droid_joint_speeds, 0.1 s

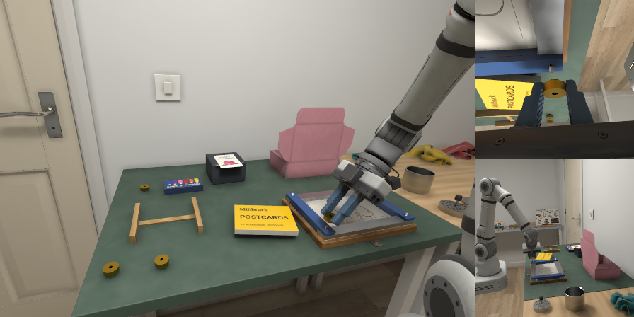R joints 37 9 137 36 61 -146, 347 -70 76, 6 59 -80, -99 10 0, 25. Torso joints 377. Camera 28 327 376, 84 -41 -35, -43 -90 4

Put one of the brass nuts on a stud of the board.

[0.00, 0.03, 0.00, 0.01, -0.02, -0.02, 0.99, 0.000]
